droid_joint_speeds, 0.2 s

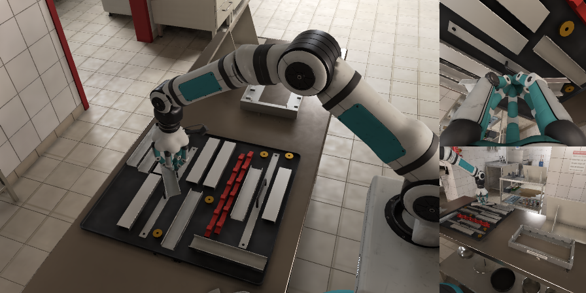R joints 8 48 76 3 52 -81, 720 -85 91, 7 3 -100, 32 95 5, 4, tips 0 -11 146, 10 -4 146, 5 8 147, -5 8 147, -9 -2 148. Torso joints 742. Base. Camera 266 609 933, 28 -67 -69, -93 -35 -4

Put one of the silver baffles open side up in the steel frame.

[0.28, -0.29, 0.52, 0.09, -0.23, -1.02, 1.00, 0.000, 0.000, 0.000, 0.000, 0.000, 0.000, 0.000, 0.000, 0.000, 0.000, 0.000, 0.000, 0.000, 0.000, 0.000, 0.000, 0.000, 0.000, 0.00]
